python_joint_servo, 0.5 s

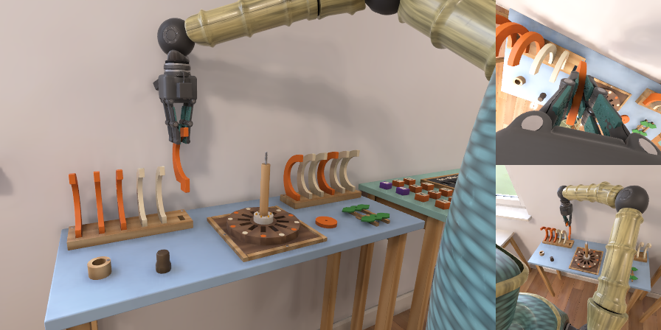R joints 125 15 54 82 -51 -74 51, 818 12 233, -1 0 -100, -2 -100 0, 11. Torso joints 510. Camera 106 321 348, 78 -58 -24, -59 -81 3
arm.servo_j([2.189, 0.264, 0.942, 1.434, -0.887, -1.295, 0.895])
arm.gripper.move(0.011)
torso.move(0.510)

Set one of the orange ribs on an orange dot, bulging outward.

arm.servo_j([2.224, 0.438, 1.131, 1.584, -0.980, -1.477, 0.009])
arm.gripper.move(0.000)
